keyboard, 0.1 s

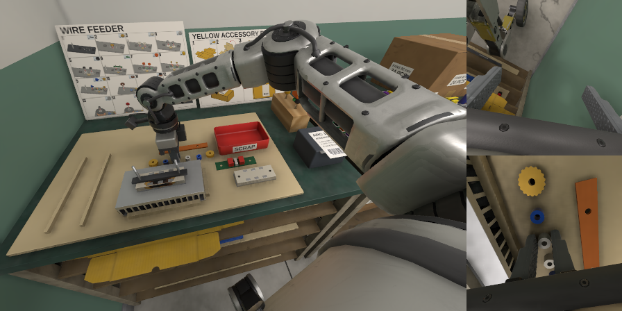R -175 385 373, 0 100 0, -22 0 97, 20. L -313 163 -289, 0 100 0, -86 0 -51, 110. Base. Head -30 45. Camera 409, 0 70 71, 100 0 0

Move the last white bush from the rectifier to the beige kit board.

R> z8
